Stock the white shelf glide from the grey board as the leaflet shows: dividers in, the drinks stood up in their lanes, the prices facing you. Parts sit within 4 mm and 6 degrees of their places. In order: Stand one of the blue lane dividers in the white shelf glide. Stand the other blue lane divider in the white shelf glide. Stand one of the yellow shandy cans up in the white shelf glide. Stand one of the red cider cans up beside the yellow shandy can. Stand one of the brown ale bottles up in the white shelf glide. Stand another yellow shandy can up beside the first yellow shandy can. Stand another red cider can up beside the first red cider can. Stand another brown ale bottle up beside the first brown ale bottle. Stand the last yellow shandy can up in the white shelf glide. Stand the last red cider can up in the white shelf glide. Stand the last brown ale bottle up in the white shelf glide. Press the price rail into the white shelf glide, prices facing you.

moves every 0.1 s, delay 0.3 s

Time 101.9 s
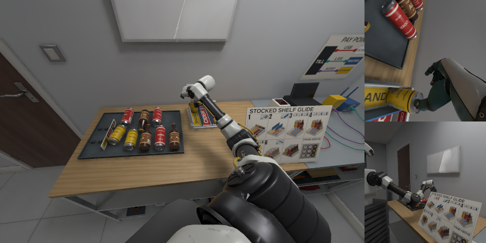C545 R510616422518582554405500532045t515506624i515588626m506544574r490541566l479539559e559605325 E460543

R445510500498488500500
R447510500498488500500
R447510500499488500500
R450508500499489500500
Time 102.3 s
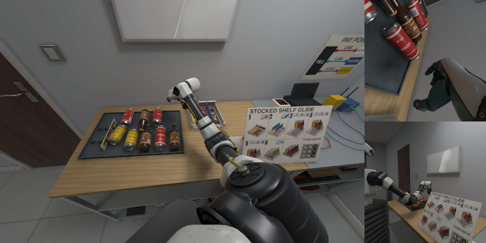C545 R488621422509584554401500515045t515505624i515588626m506544574r490540566l479539560e536610327 E460543

R459506500499491501500
R471504500499494501500
R486502499500497500500
hold
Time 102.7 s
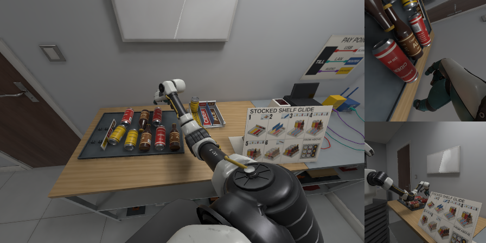C545 R466626423500585552400501499045t515505624i515588626m506544574r490540566l479539560e516606329 E460543

hold
hold
hold
R500508498
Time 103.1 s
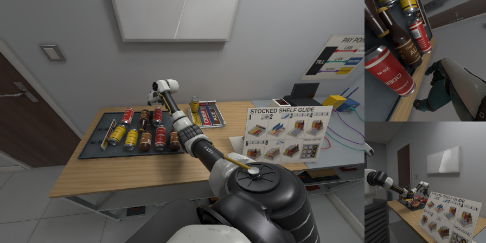C545 R458628423497586551400500493045t515505624i515588626m506544574r490540566l479539560e510602330 E460543

R500519498
R500526498
R500525499
R500522499
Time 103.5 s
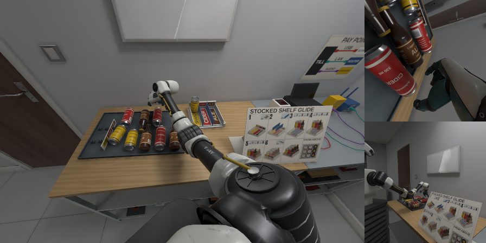C545 R458631423497586551400500493045t515505624i515588626m506544574r490540566l479539560e510602330 E460543

R500517498t500506500i500496500
R500509498t500512500i500490500
R500503498i500490500
Rt500498500i500490500
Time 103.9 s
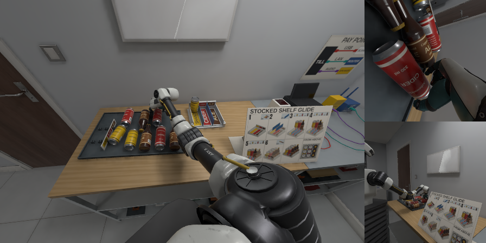C545 R458641423497586551400500493045t515505624i515588626m506544574r490540566l479539560e510604328 E460543

Rt500502500i500499500r500500499
Rt501509499i501494499m500500497r500500497l500500498
R501499499t501518498i501489498l500500497
Rt501516498m500500497r500500497
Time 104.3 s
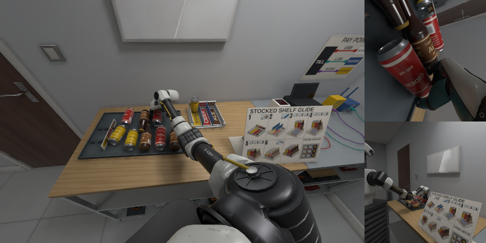C545 R458643423496586551400500493037t515510625i515580626m506544574r490540566l479539560e510605328 E460543

R500493499t501518498i501484498m500500497r500500497l501501497
R500484501i502483498m500500497r500500497
R499470502m500500497r500500497l501501498
R500458501m500500497r500500497l500500498
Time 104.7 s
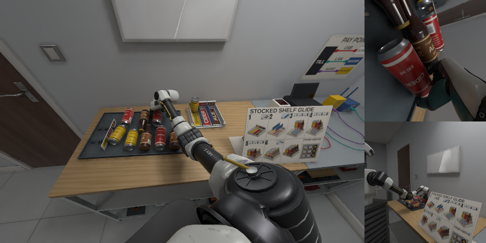C545 R458643423497586551400500493034t515513624i515580625m506544571r490540563l479539557e510605328 E460543

R500453493
R501454483m500500497r500501497l500500498
R502464473
R503477466
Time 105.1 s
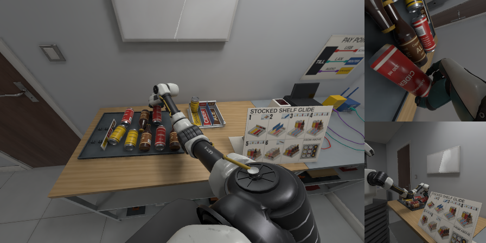C545 R458629423496586552400500493034t515513624i516580625m506544567r490540559l479540553e510602330 E460543

R503488464m500501498r499501499l500501499
R502494466
R501498471
R501500476t501517498r500501499l500501499
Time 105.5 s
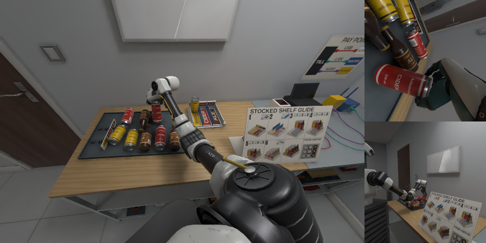C545 R459619413496585552400500493034t515513624i516580625m506544564r490541557l479540552e513607327 E460543

R501500483
hold
hold
hold
